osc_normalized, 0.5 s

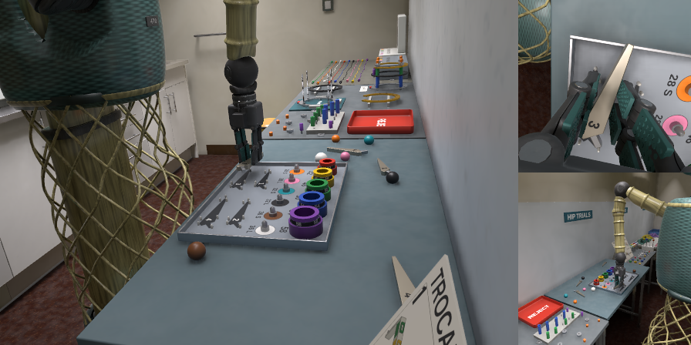R 497 -93 61, 0 0 -100, 100 -8 0, 24. Base. Camera 919 -1125 431, -34 87 -35, 94 33 -9

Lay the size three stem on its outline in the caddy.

[-0.070, -0.253, -0.052, -0.001, -0.008, 0.349, 1.00, 0.000, 0.000, 0.000]
